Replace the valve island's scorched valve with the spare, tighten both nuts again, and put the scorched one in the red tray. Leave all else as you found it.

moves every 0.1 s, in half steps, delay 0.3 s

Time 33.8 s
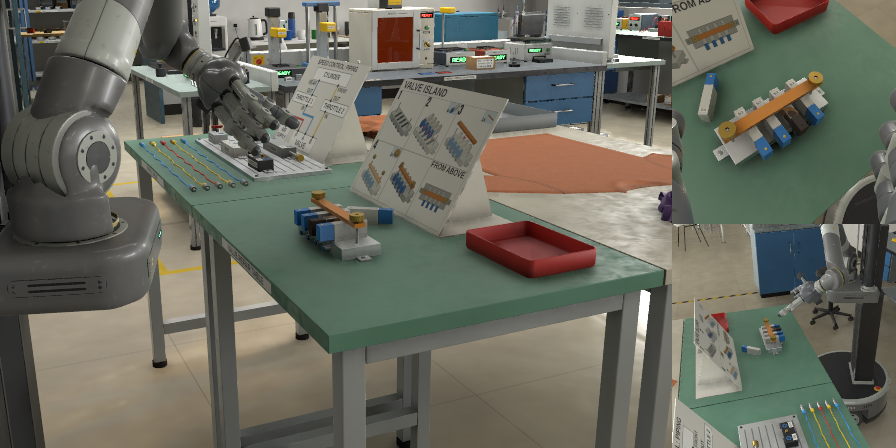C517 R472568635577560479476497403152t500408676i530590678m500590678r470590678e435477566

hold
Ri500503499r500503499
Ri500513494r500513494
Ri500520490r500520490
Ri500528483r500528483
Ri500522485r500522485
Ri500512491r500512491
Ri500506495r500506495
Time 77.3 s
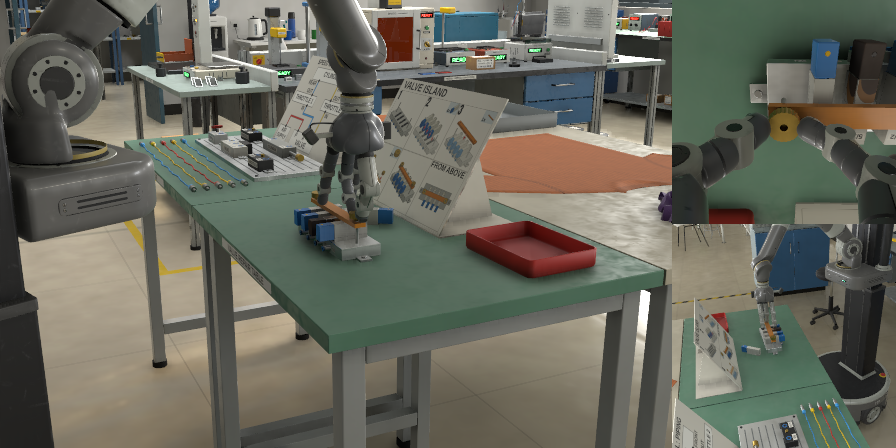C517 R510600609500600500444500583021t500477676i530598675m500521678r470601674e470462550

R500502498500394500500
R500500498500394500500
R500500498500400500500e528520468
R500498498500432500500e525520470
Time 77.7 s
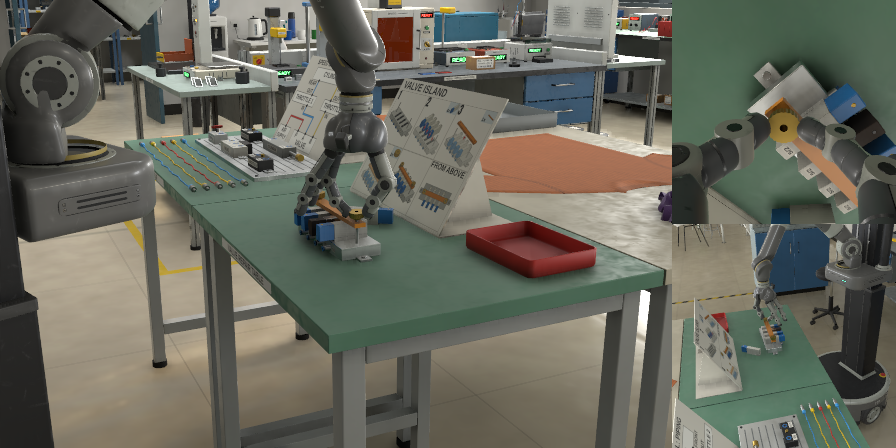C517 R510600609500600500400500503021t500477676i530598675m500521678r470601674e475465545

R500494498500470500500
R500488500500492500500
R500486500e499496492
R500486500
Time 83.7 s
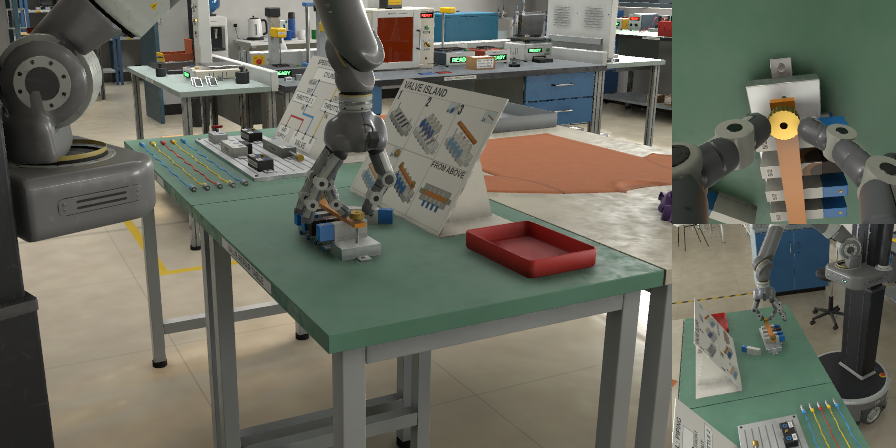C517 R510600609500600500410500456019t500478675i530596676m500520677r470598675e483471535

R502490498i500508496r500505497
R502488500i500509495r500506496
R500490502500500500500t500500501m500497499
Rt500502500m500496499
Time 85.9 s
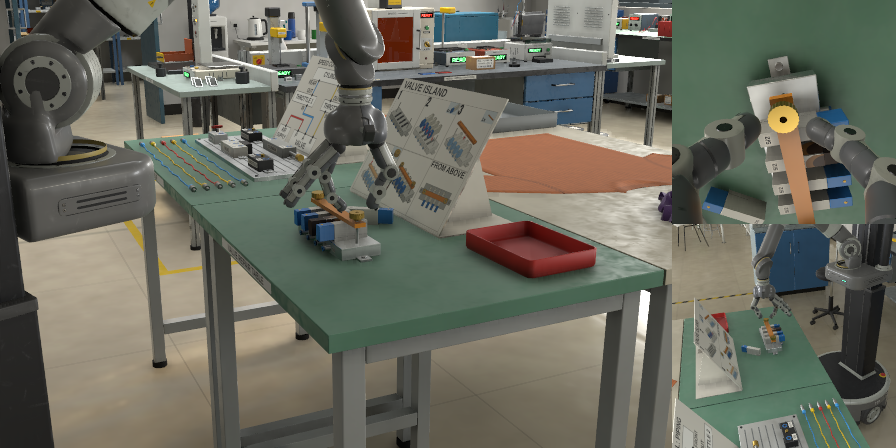C517 R510597609500600500400500502035t500469676i530624657m500528678r470625657e477465541

R500506502500606500500
R500506500500604500500
R498506498500606500500
R498506500500608500500
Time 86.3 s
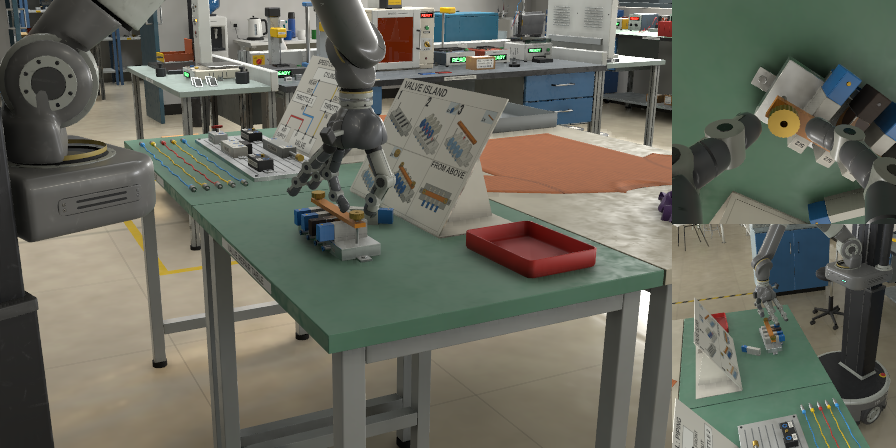C517 R510599609500600500433500575035t500470676i530624657m500528678r470625657e472463547

R500504500500610500500
R500506500500610500500
R500504500500588500500t500508500m500491500
R500502500500548500500t500512500m500487500
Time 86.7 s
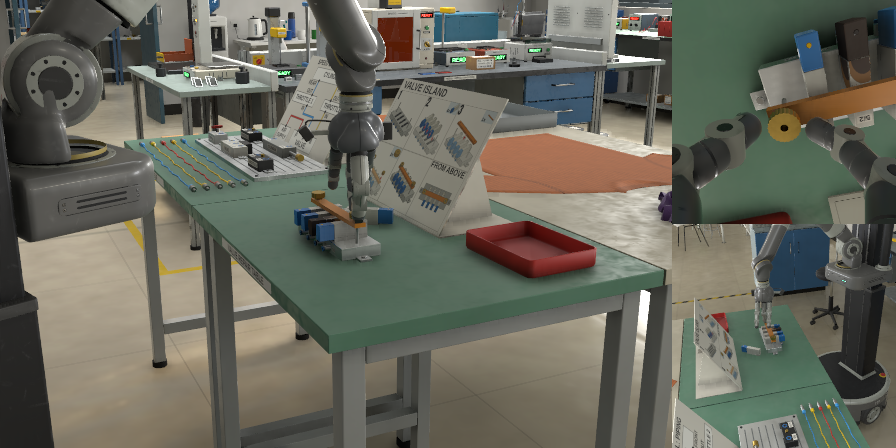C517 R510600609500600500521500598035t500470676i530624657m500528678r470625657e468461553

R500500500500516500500t500512500
Rt500501499i500500501m500497498r500499501
Rt500503497i500496503m500491495r500494505
Rt500506496i500493506m500485493r500493506
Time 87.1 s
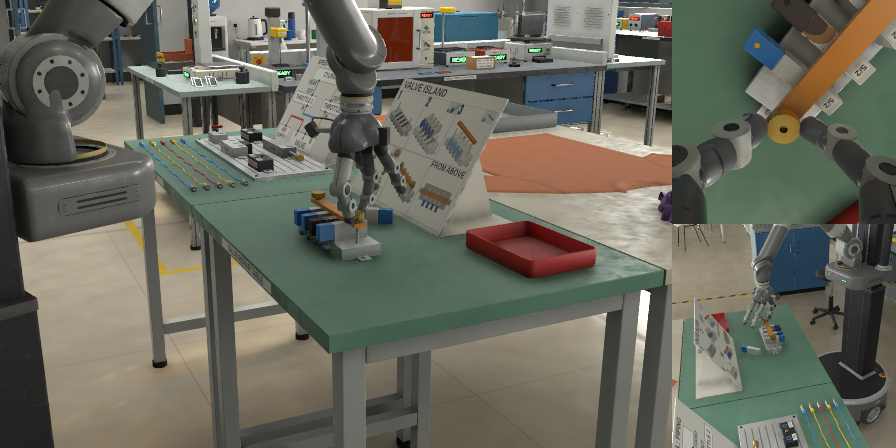C517 R510600609500600500552500585023t500476677i530624657m500523680r470625657e465461557

R500500500500500500500t500507497i500493506r500492506
Rt500509497i500492506m500485495r500492506
Ri500492506r500492506
R500498498500474500500i500492506r500492505
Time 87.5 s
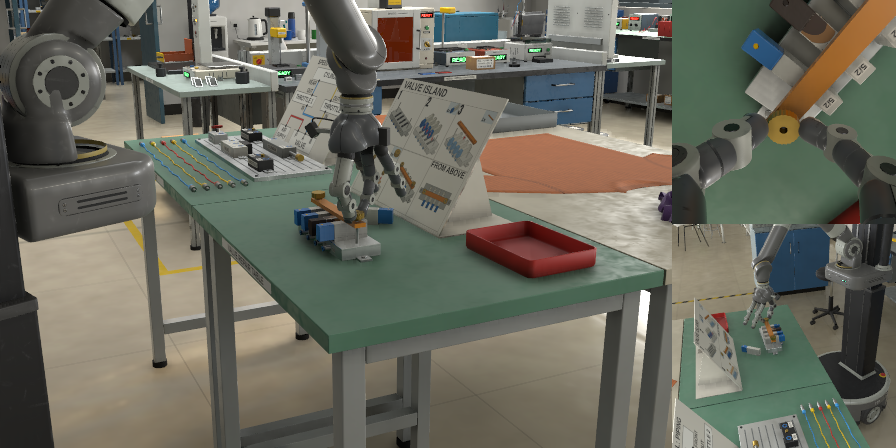C517 R510601609500600500552500585023t500475675i530618662m500522678r470617663e465461557

R500498498500430500500i500492505r500492505
R500498498500400500500i500492505r500492505
R500500498500390500500i500492505r500492505
R498500500500388500500i500492505r500492505
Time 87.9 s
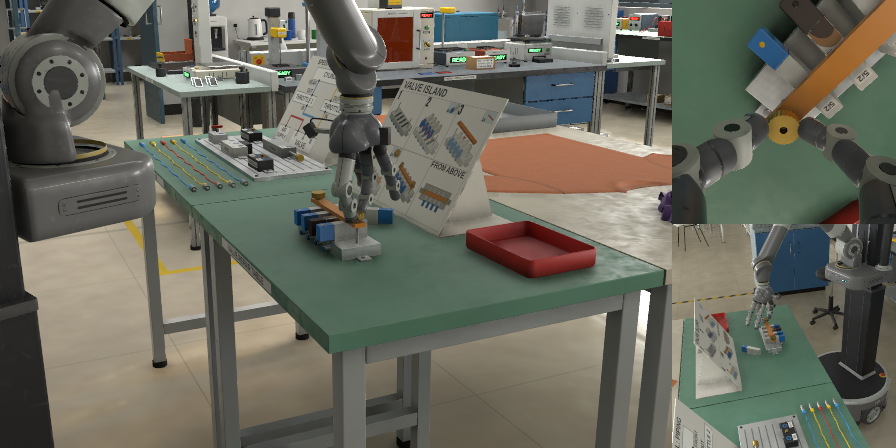C517 R510601609500600500529500596021t500476675i530610669m500521678r470608669e467461555

R496500499500388500500i500493504r500493504
R496500497500390500500
R500502500500392500500
R502502500500394500500
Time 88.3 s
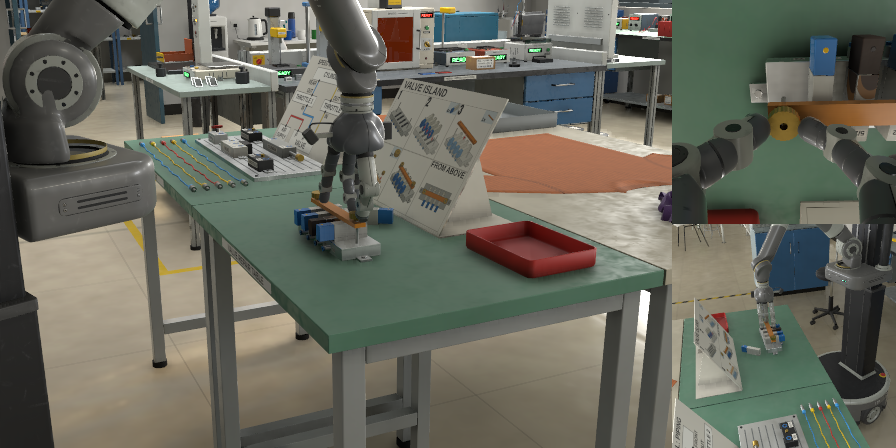C517 R510600609500600500447500585021t500477675i530600674m500521678r470599675e472463549

R502502500500394500500
R502504502500394500500
R500502500500394502500e532524465
R500502498500406502500e542536452
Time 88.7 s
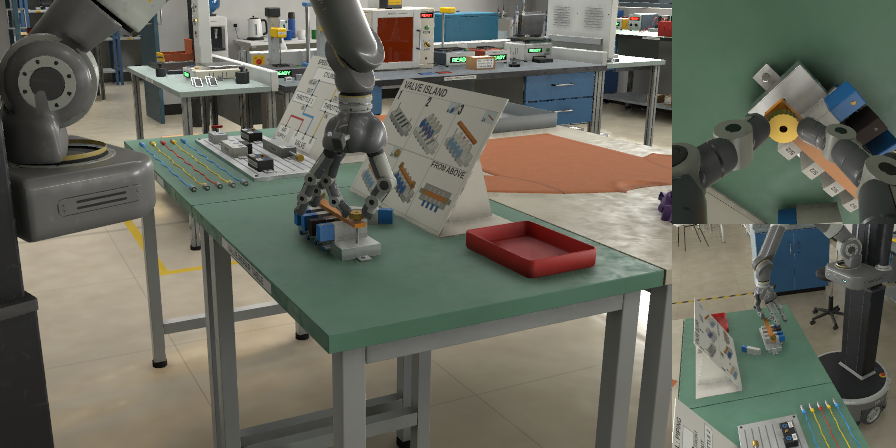C517 R510600609500600500402500519020t500477675i530598675m500520678r470597676e476465543

R501502496500440500500e535530459
R502498500500474500500t500503500m500492498r500500499
R500494502t500502500i500504497m500495499r500505497
R500490502i500507496r500509495
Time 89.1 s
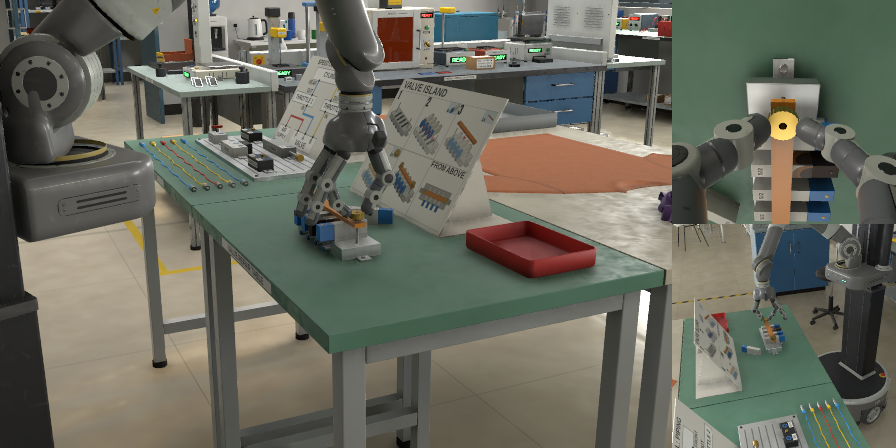C517 R510599609500600500411500455018t500478674i530598675m500519677r470597676e483471535

R502488500t500502500i500509495m500495499r500510495
R502490500t500503500i500507496m500495499r500507496
R500494500
Rt500503500m500496499r500501499
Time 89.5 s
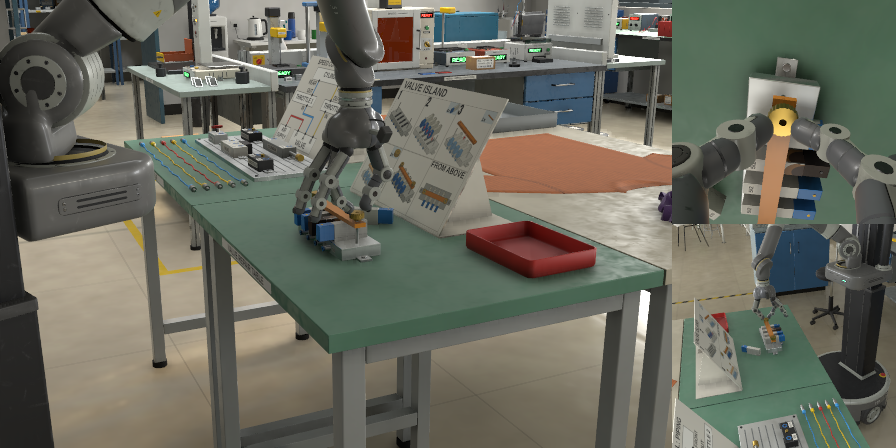C517 R510597609500600500412500452012t500480674i530604672m500515676r470604672e483470534

Rt500502501i500517487m500503502r500517487
Rt500500501i500516489m500500501r500516489
Rt500499500i500512491r500512491
Rt500494500i500504497m500505500r500504497
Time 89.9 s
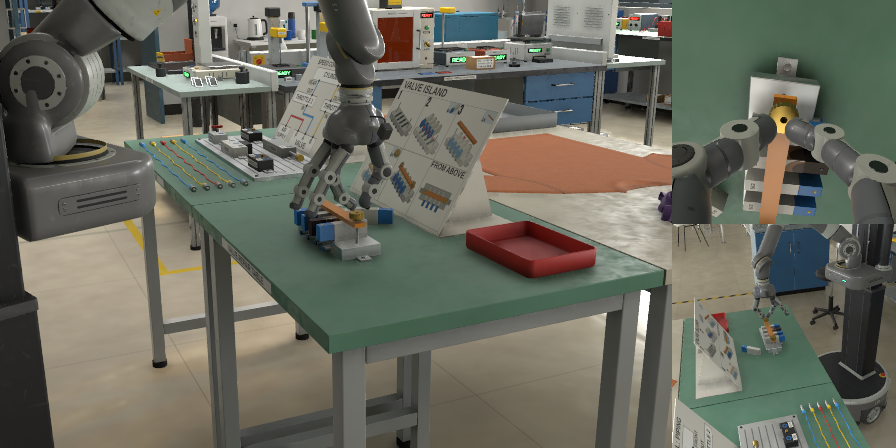C517 R510597609500600500412500452006t500483675i530616664m500512677r470615664e483470534

Rt500489500i500502498m500514501r500502498
R500498500t500487501i500502498m500517501r500502498
hold
Ri500501499
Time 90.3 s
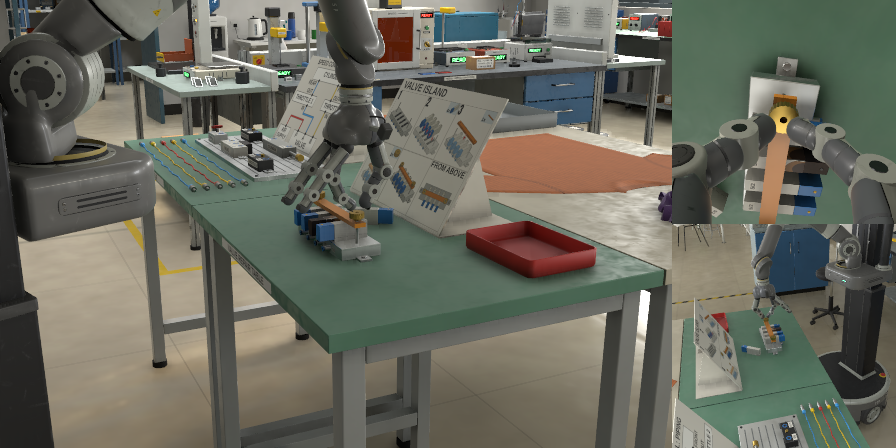C517 R510597609500600500412500452015t500478675i530623658m500517677r470623658e483470534

Rt500498500
hold
hold
hold
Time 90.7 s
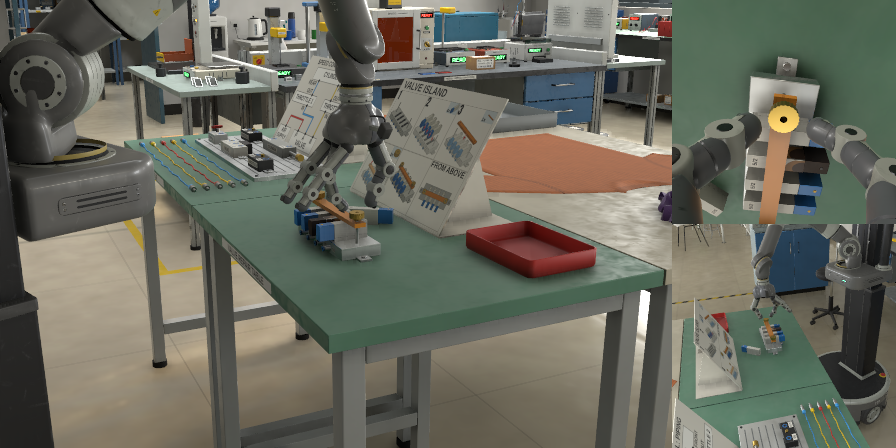C517 R510596609500600500412500452037t500469676i530625657m500529678r470625657e482470534

R500504500500544500500t500502500m500498500e470474534
R500506500500590500500t500501500m500499500e457464550
R500502502500606498500t500503499i500499501m500495499r500499501
R500504498500606500500t500499500i500501500m500500501r500500501
R500506498500604500500t500499500m500501500
R500506502500604500500
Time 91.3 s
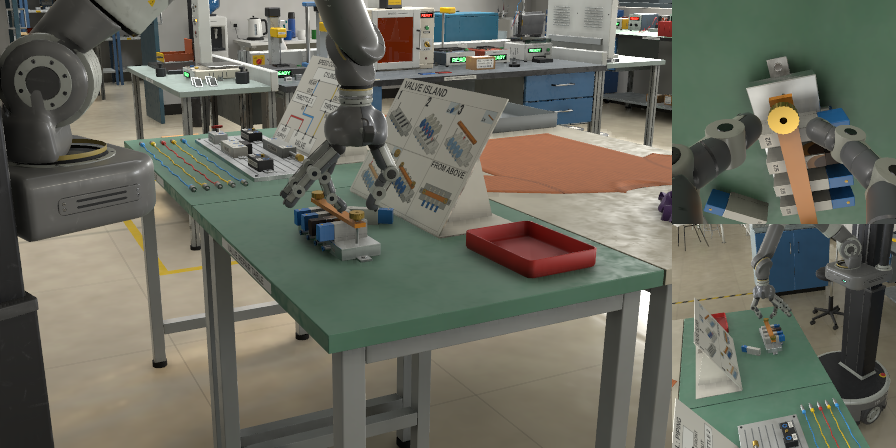C517 R510597609500600500400500505034t500470676i530624657m500528678r470625657e476465542

R500504502500604500500i500499501m500501500
R500504498500606500500r500501499
R500506498500606500500
R500506500500608500500
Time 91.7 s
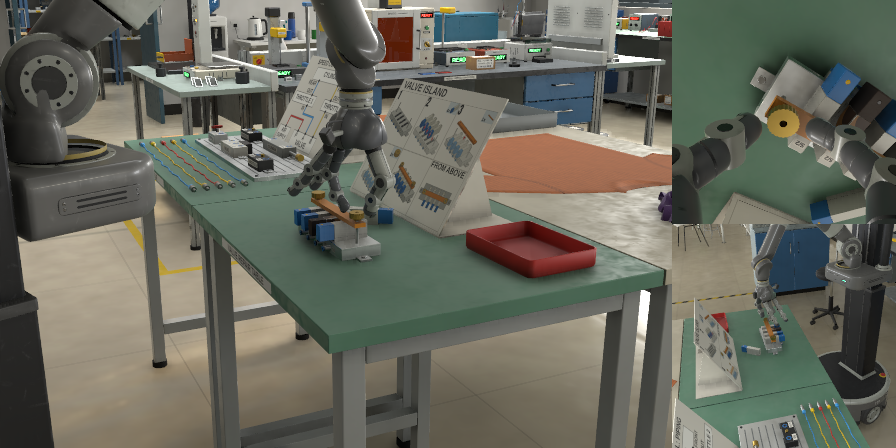C517 R510599609500600500435500576035t500470675i530624658m500528678r470623658e472463547

R500506500500610500500
R500506500500610500500m500499500
R498504500500584500500t500508500m500491500
R498502500500544500500t500511500m500488500
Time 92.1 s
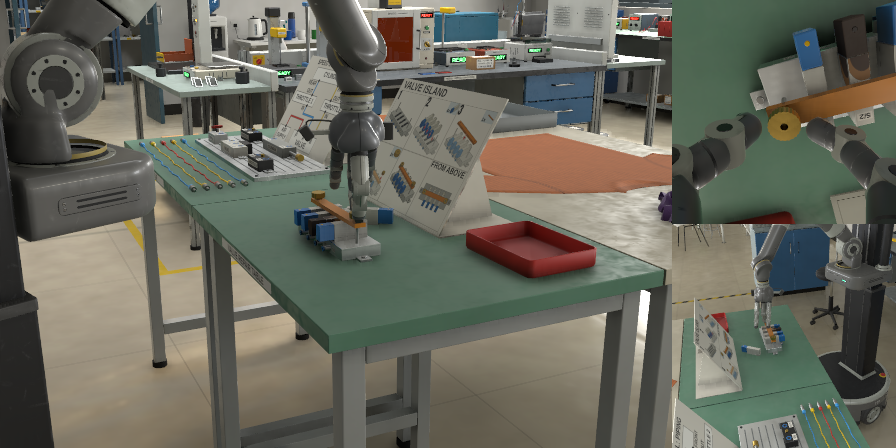C517 R510600609500600500513500599035t500470675i530625657m500528678r470623658e467461554

R500500498500516500500t500511500m500488500
Rt500499500m500498499r500501499
Rt500502498i500498502m500492496r500499501
R500502500t500505497i500494505m500487494r500495504
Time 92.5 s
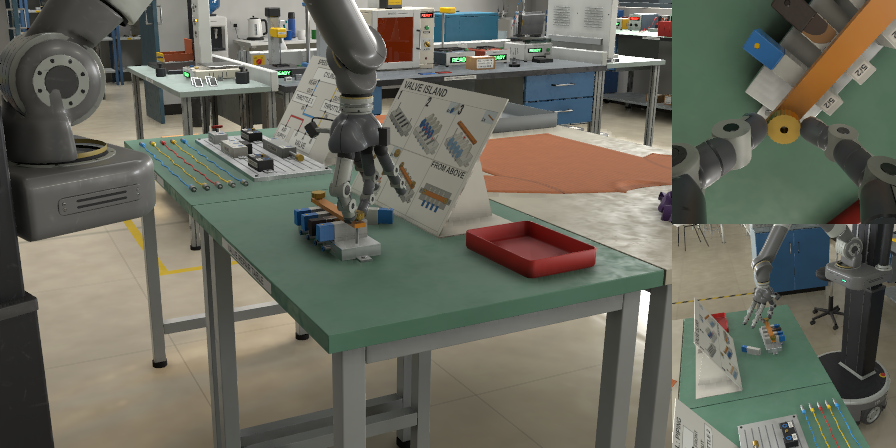C517 R510601609500600500552500585024t500476676i530625657m500523679r470623658e465461557

Rt500508497i500490508m500486494r500492507
R500500498500470500500t500509497m500485495r500491507
R500498498500424500500i500492506r500492506
R500498498500396500500i500492505r500492506
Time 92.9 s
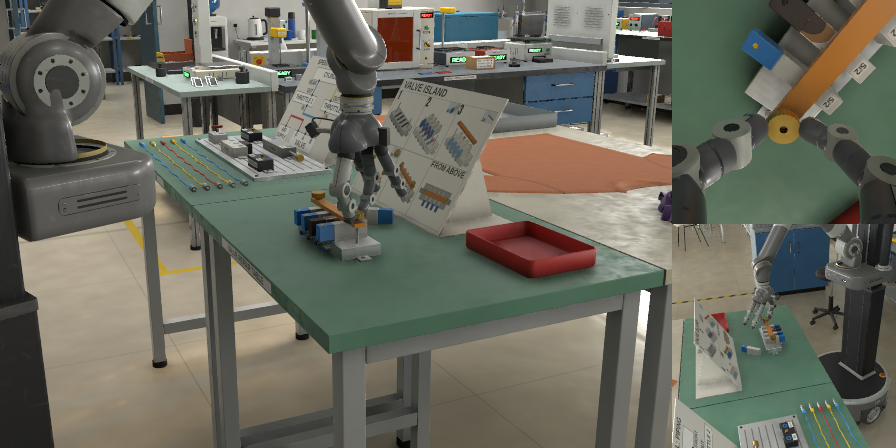C517 R510601609500600500552500585023t500475675i530619662m500522678r470618662e465461557

R498500500500390500500i500492505r500493505
R498500500500388500500i500492505
R498500500500388500500i500492505r500499501
R500500498500390500500i500492505
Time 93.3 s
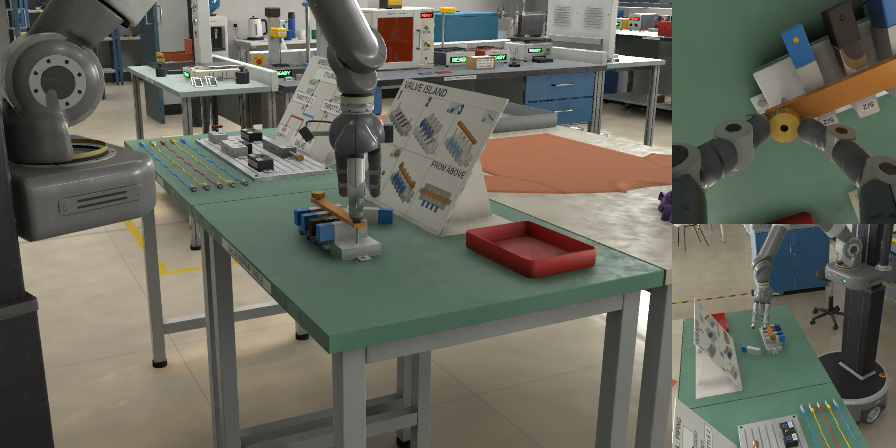C517 R511600609500600500485500599022t500476675i530609669m500522678r470609669e469462552

R500500498500394500500
R500502500500394500500
R502502502500394500500
R502502502500394500500
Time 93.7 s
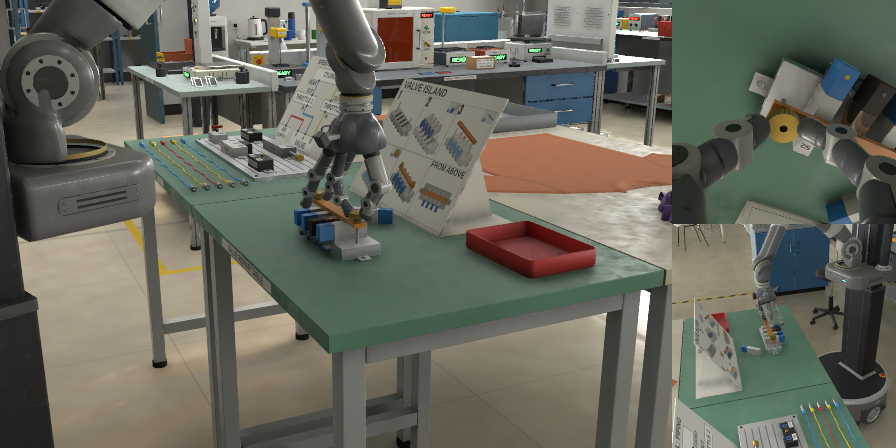C517 R510600609500600500416500555022t500477675i530600674m500522678r470607671e474464546

R500502500502394500500e532524463
R500500500500408500500e543534450
R500498500500444500500e533528461
R500494502500478500500
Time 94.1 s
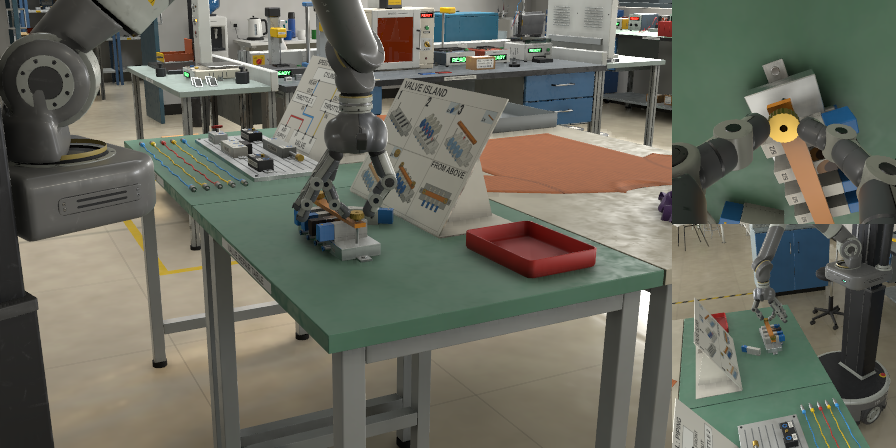C517 R510600609500600500403500476022t500476675i530599675m500521678r470607671e479468540

R500490502500494500500
R502488500
R502488500t500502500i500501499m500495499r500503498
R502488500i500502498m500495499r500504497
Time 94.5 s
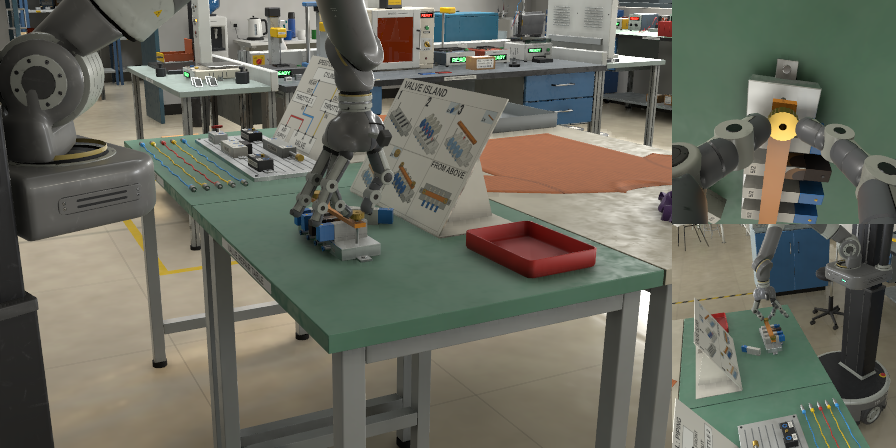C517 R510598609500600500413500451010t500482673i530599675m500515676r470607671e483470535

R502492500t500501501m500495499r500504497
Rt500503500i500501499m500495499
Rt500500502i500525483m500505503r500518486
Rt500497502i500524484m500505503r500518486
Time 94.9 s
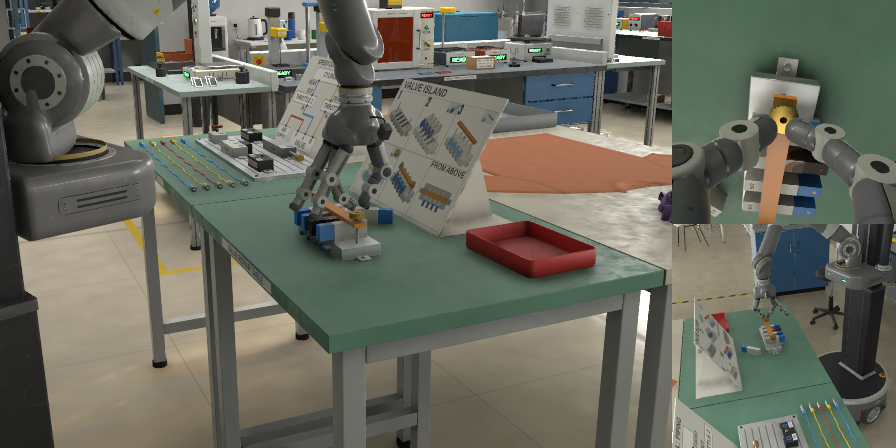C517 R510597609500600500413500452004t500482674i530600674m500510675r470607671e482469534

Rt500495502i500517488m500506503r500516487
Rt500492501i500506495m500509501r500505496
Rt500489501m500514501r500502498
R500498500t500489500m500514500
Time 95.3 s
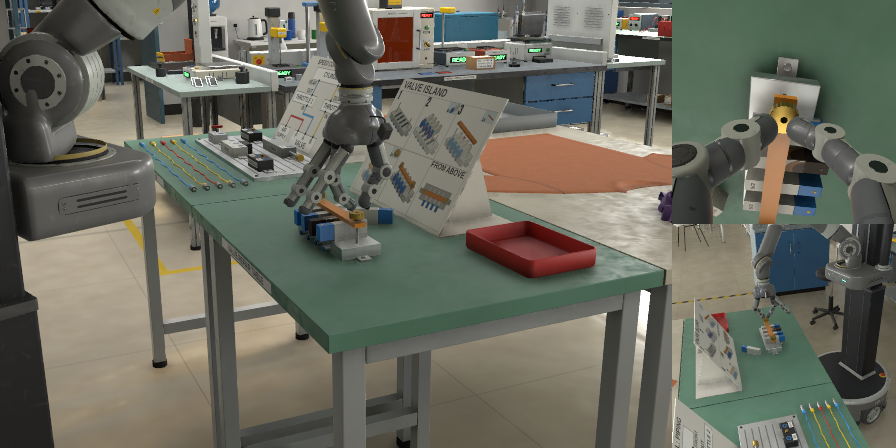C517 R510597609500600500412500452009t500482675i530623659m500513677r470623659e482469534

hold
hold
hold
hold
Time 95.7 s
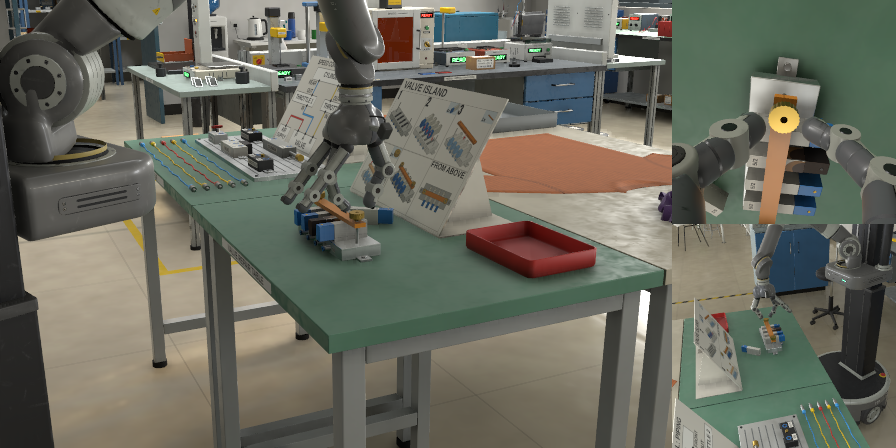C517 R510596609500600500412500452035t500470676i530624658m500528678r470625657e482469534

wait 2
R500502500500542500500t500502500m500497500r500499501e482484521
R500504500500586500500t500501500m500499500r500499500
R498504502500600500500t500503499i500500499m500496499r500499501
R500506500500602500500t500500501i500501499m500501500r500501499
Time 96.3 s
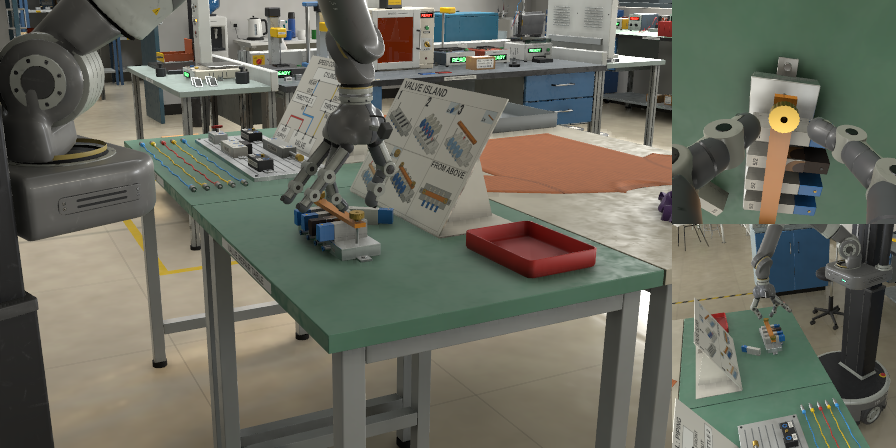C517 R510597609500600500407500463037t500469676i530624658m500529678r470625657e481468536

R500506498500602500500t500500501i500502498m500501500
R500504500500604500500i500503497
R500506500500604500500i500504497
R500506500500604500500t500500499
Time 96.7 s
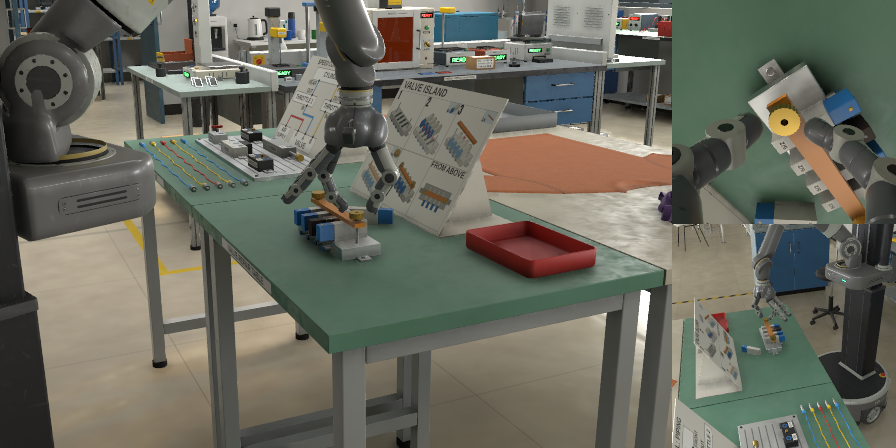C517 R510598609500600500408500540034t500470676i530622659m500527678r470625657e476465542

R500506500500606500500i500502498
R498504500500606500500
R498506500500606500500
R500506500500608500500
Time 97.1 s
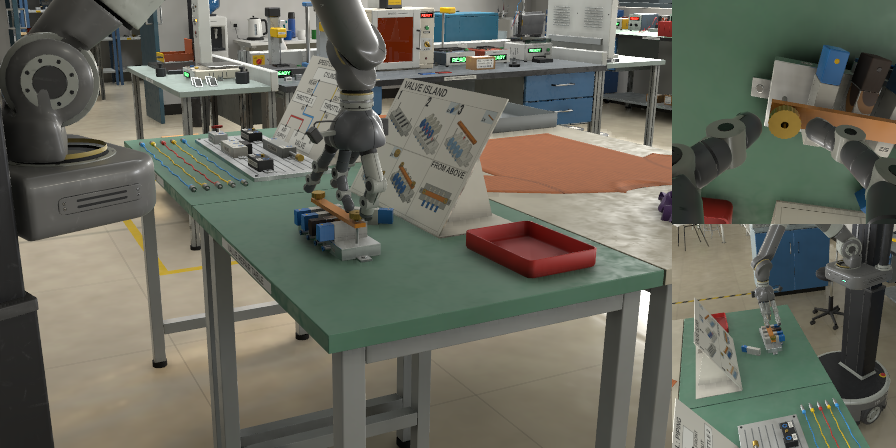C517 R510599609500600500466500594035t500470676i530625657m500528678r470625657e472463548

R500504500500594500500t500506500m500494500
R500502500500556500500t500511500m500489500
R500502500500522498500t500511500m500489500
R500500500t500499500m500499500
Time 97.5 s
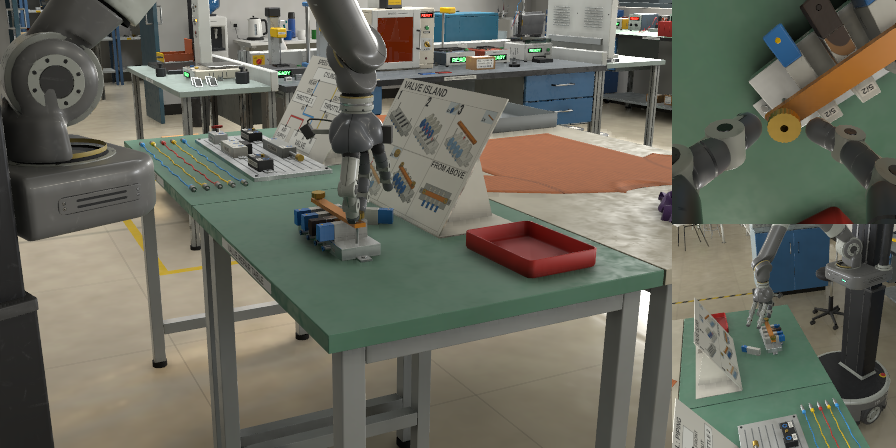C517 R510601609500600500543500590033t500471675i530625657m500527678r470625657e468461554

Rt500502498i500497503m500494497r500497503
Rt500506497i500493506m500489495r500493506
Rt500508497i500493506m500487495r500493506
Rt500510497i500492506m500486495r500492506
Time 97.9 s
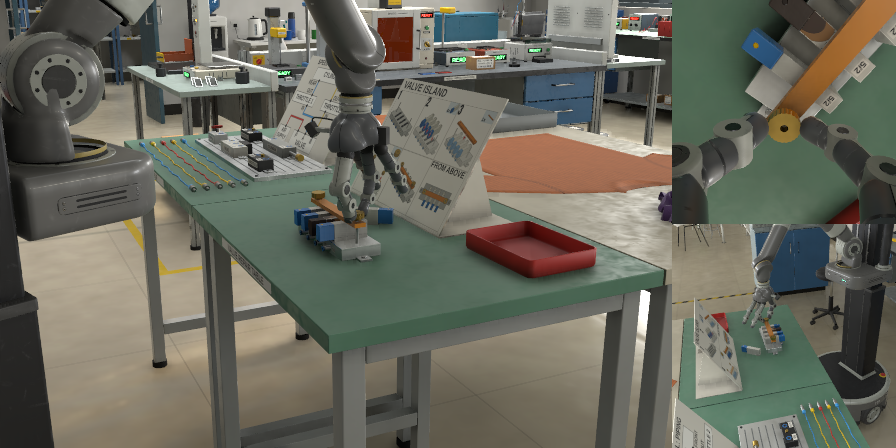C517 R510601609500600500552500585025t500474676i530624657m500523678r470625657e467461555

R500500498500496500500i500492506r500492506
R500500498500462500500i500492506r500492506
R500500500500418502500i500492505r500492505
R500498500500394500500i500492505r500492505
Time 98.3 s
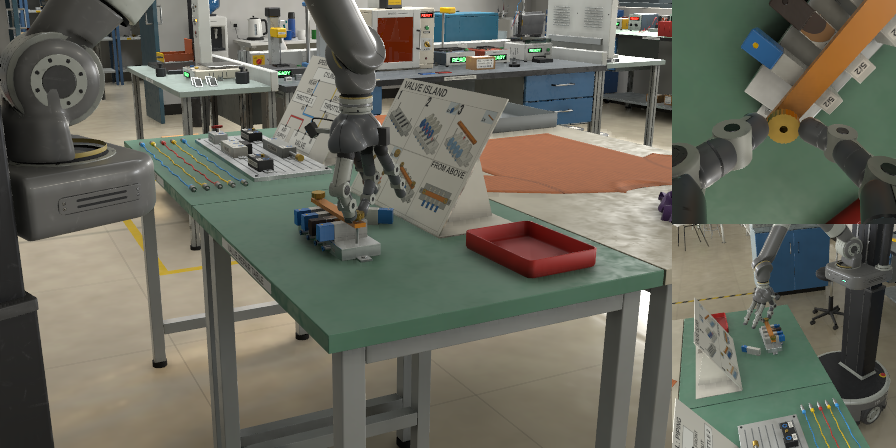C517 R510601609500600500551500586023t500476675i530615665m500522677r470615665e467461555

R500498500500388500500i500493504r500492505
R498500500500390500500i500492504r500492505
R500500500500392500500r500492504
R500500500500394500500i500494503r500495502
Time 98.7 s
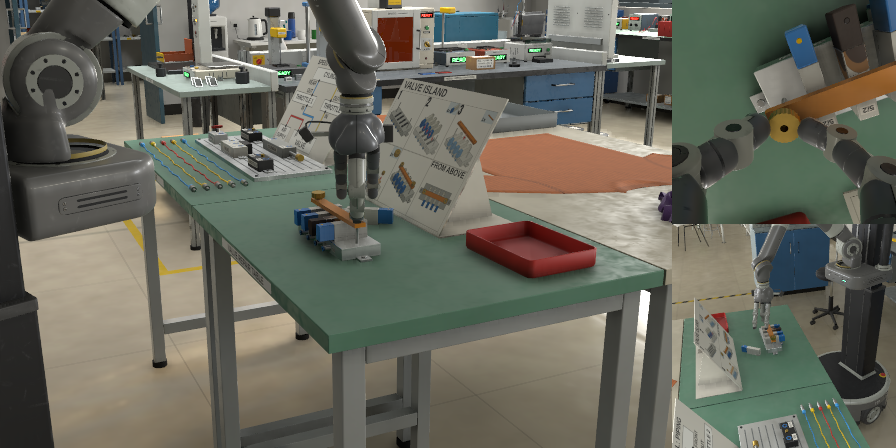C517 R510600609500600500470500596022t500476675i530604672m500522677r470604672e471463550

R500500500500394500500i500494503r500497501
R500502500500394500500r500496501e527518472
R502502500500394500500
R502502500500396500500
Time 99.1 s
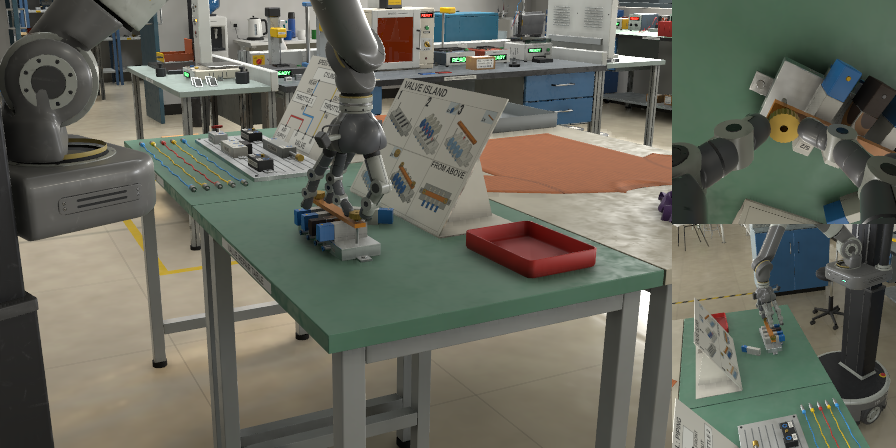C517 R510600609500600500410500544021t500477675i530597676m500521677r470598675e476465544

R498504500500394502500e535532461
R500504500500412502500e545542451
R502502498500450500500t500504499i500502499m500493498r500502499
R500498498500480500500t500502500i500507496m500496500r500508497
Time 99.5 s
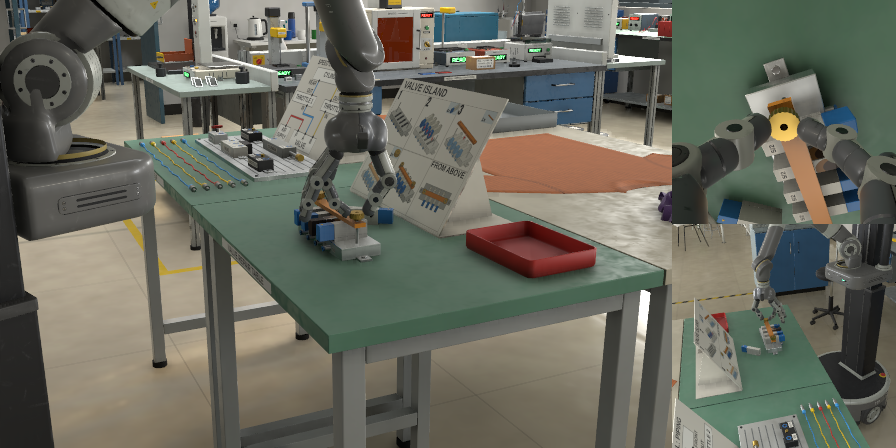C517 R510600609500600500403500474019t500478675i530595676m500520677r470594676e482470537

R498494500500494500500i500510495r500511495
R500490500i500510494m500496499r500511495
R502488500t500502500i500508496m500495499r500508496
R500490500t500503500i500505497m500496499
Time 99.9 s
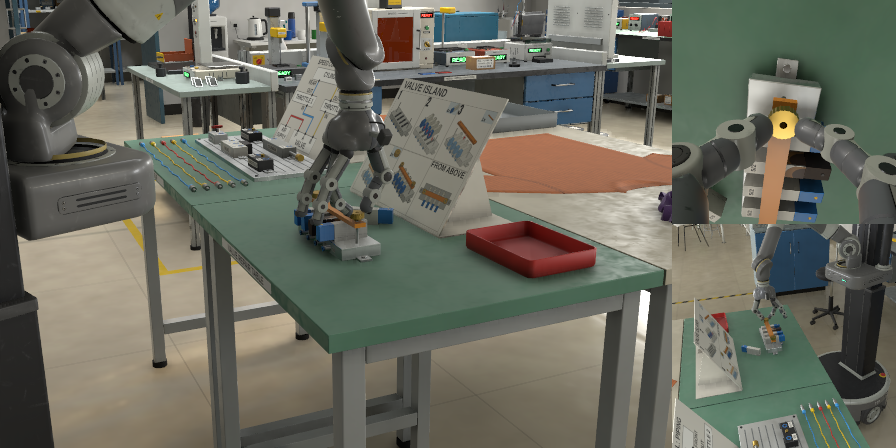C517 R510598609500600500413500451015t500479675i530602673m500517677r470603672e485472533

R500494500t500504499i500501499m500495499r500500499
Rt500502501i500517487m500501502r500516487
Rt500499501i500516488m500502502r500516488
Rt500502499i500509494m500497499r500509493
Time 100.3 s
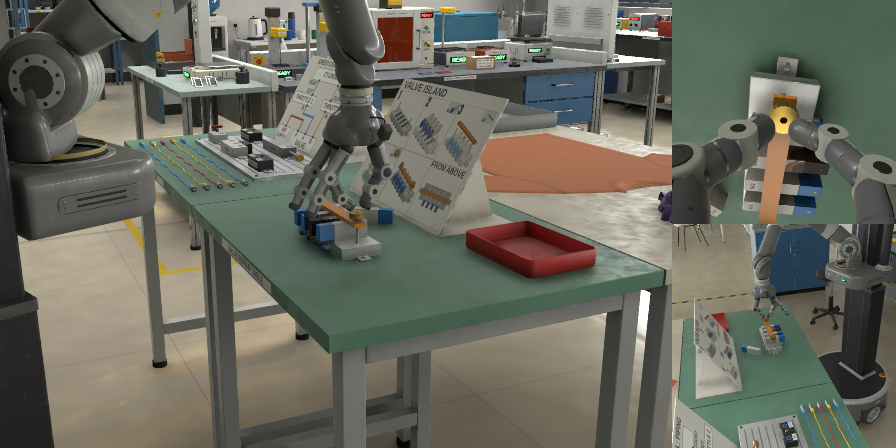C517 R510597609500600500412500452008t500482674i530608669m500513676r470608670e484471532

Rt500493501i500505496m500508501r500505496
Rt500486501m500516501
Rm500516502
R500498500
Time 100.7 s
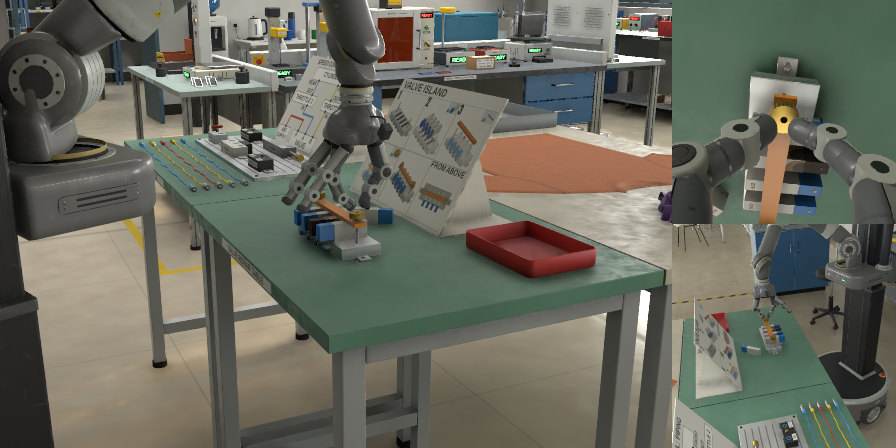C517 R510597609500600500412500452012t500480675i530623658m500516677r470623658e484471532

Rt500496500
hold
hold
hold
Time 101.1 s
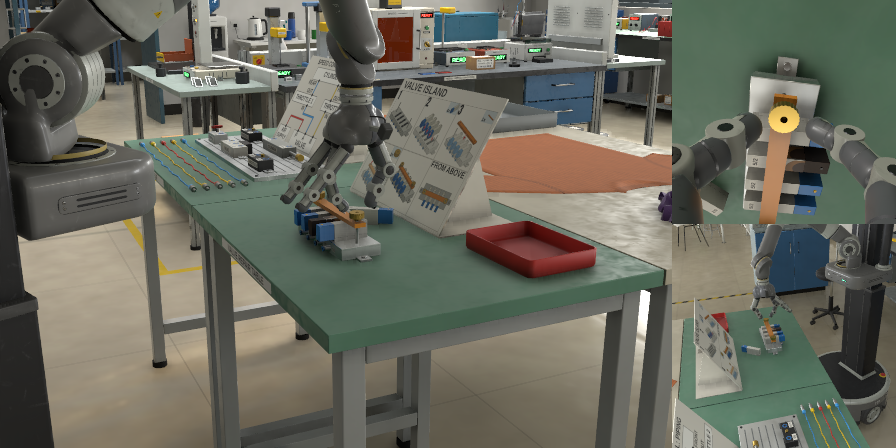C517 R510596609500600500412500452037t500469676i530625657m500529678r470625657e484471532

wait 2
R498502500500542500500t500501500m500499500e472474534
R498504500500586500500e457462552
R499504504500600500500
R500506498500600500500
R503506496500602500500
R500504500500604500500
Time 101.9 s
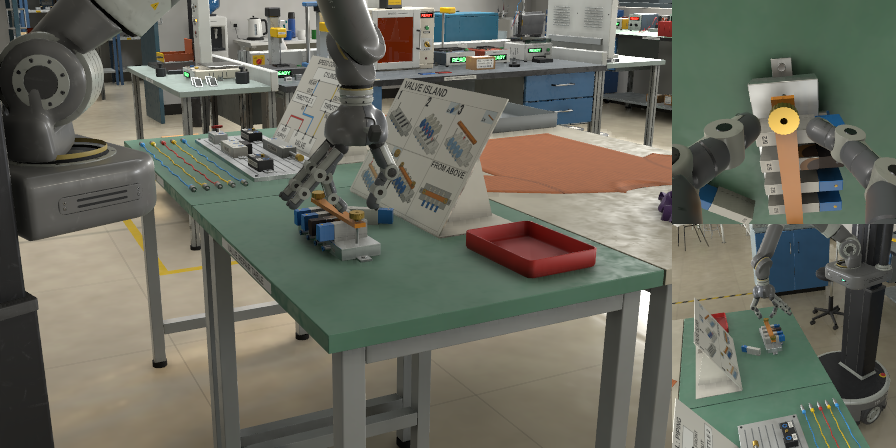C517 R510597610500600500400500502035t500469676i530625657m500528678r470625657e478466540

R498504502500604500500
R500506500500606500500
R500506498500606500500
R500506500500608500500
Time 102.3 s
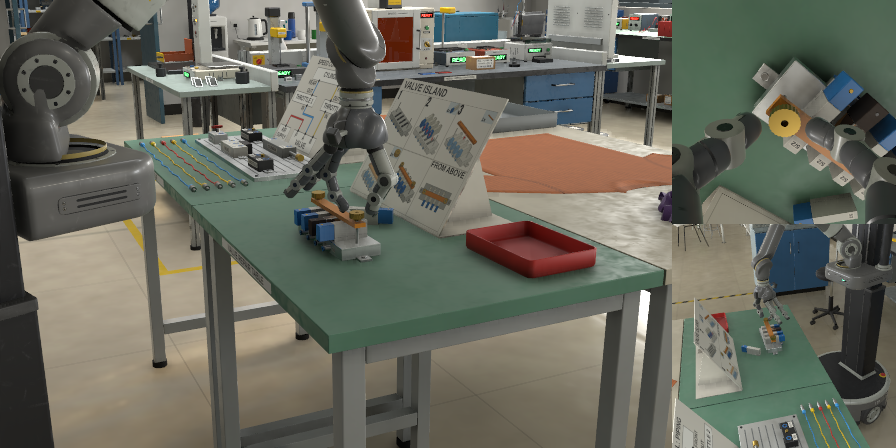C517 R510598609500600500425500566035t500470676i530625657m500528678r470625657e474463546

R498506500500610500500
R500506500500610500500
R500504500500590500500t500508500m500492500
R500502500500552500500t500512500m500488500
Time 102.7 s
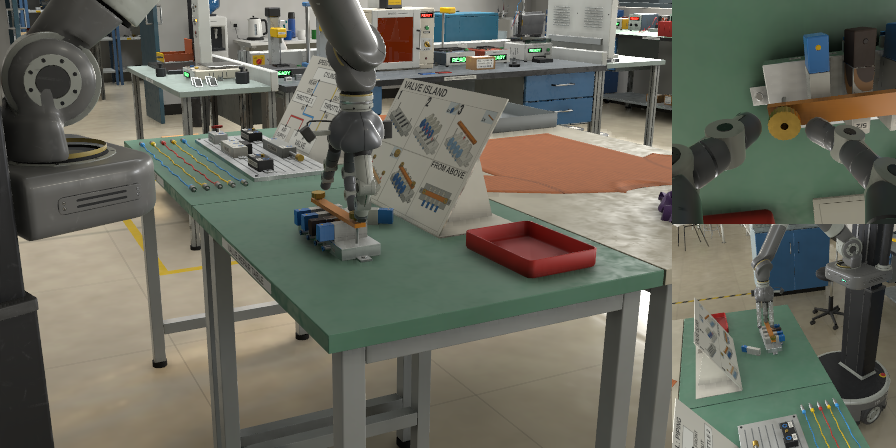C517 R510600609500600500509500600035t500470676i530625657m500528678r470625657e469461552

R500500500500520500500t500512500m500488500
Rt500501499m500497498
Rt500504497i500497503m500491495r500497503
R500502500t500508496i500493506m500485493r500492507
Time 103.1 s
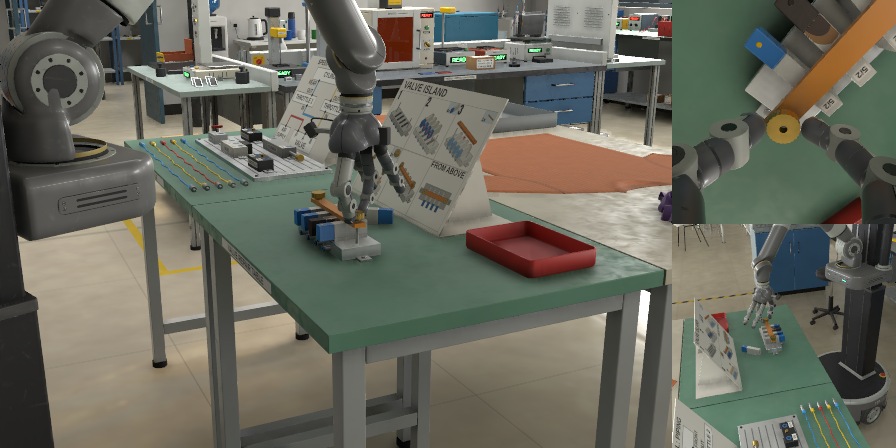C517 R510601609500600500552500585024t500476677i530625657m500522679r470625657e466461556

Ri500491507r500491508
R498498498500478500500t500509497i500492506m500485495r500491507
R500498500500434500500t500509497i500492506r500491507
R500498498500402500500i500492505r500492505
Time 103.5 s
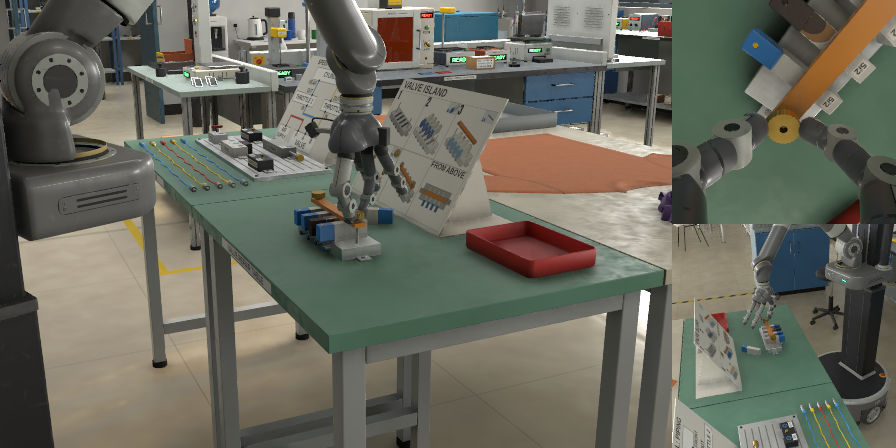C517 R510601609500600500552500586023t500475676i530619662m500522678r470619662e466461556

R500500498500390500500i500492505r500493505e528510466
R498500500500390500500i500492505
R498500500500392500500i500492505r500495503
R498500500500392500500i500492505r500499500
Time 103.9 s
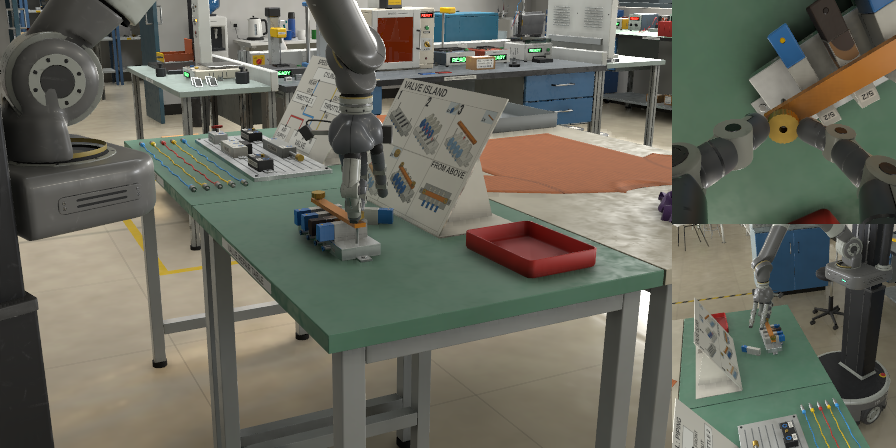C517 R510601609500600500489500599022t500476675i530608669m500521678r470609670e470462551

R502500498500394500500
R502500500500394500500i500496502m500487495r500498501
R500502500500394500500i500498500r500494503
R500502502500394500500
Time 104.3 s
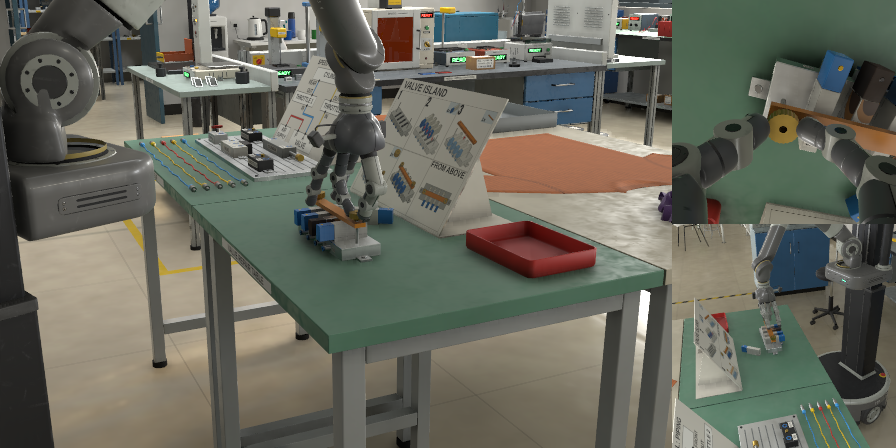C517 R510600609500600500420500559022t500476675i530600675m500521678r470606671e475465545

R500502500500394500500i500498501r500496502e527520472
R500502500500402500500i500497501r500496502e540534456
R500500498500434500500e535534459
R502498498500470500500
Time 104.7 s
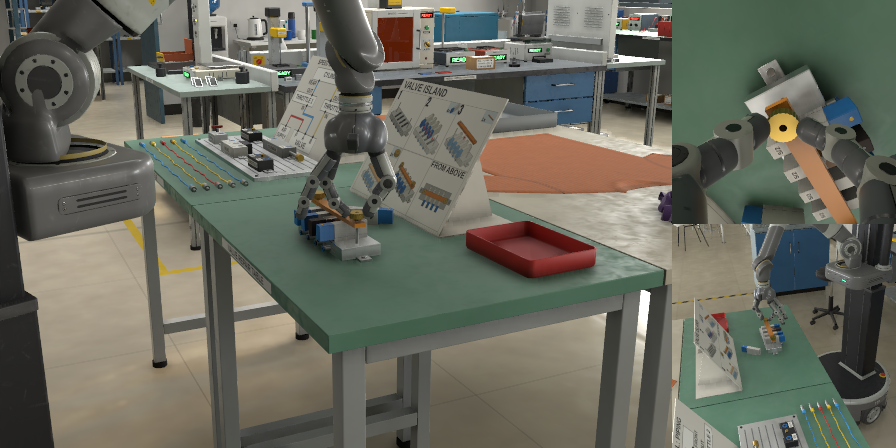C517 R510600609500600500400500492021t500476675i530597675m500521677r470601674e480468539

R500494500500490500500t500506498i500501500m500490497r500498501
R500490500t500502499i500506498m500496499r500502498
R502488500t500501500i500510495m500497500r500507496
R502488500t500500501i500509495m500497500r500509495
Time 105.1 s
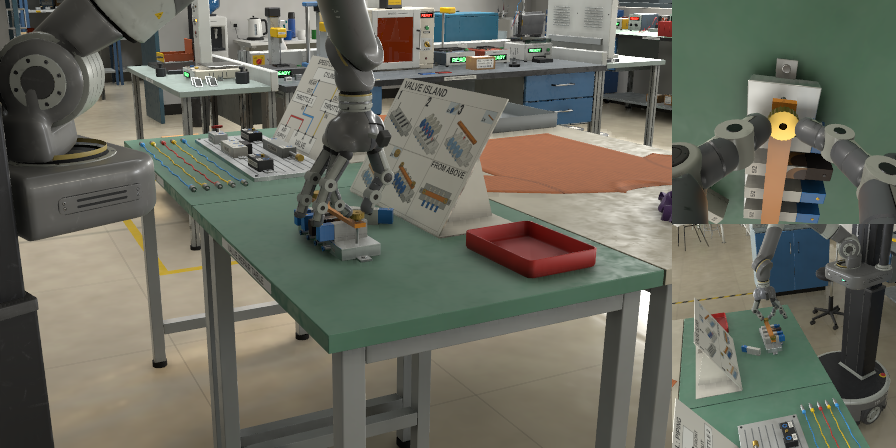C517 R510599609500600500412500452016t500479675i530594676m500518676r470598675e484472533

R500492502t500502500m500496499r500506497
Rt500503500i500502499m500495499r500502499
R500500500t500501502i500520486m500502503r500520486
Rt500501502m500503503e505506495
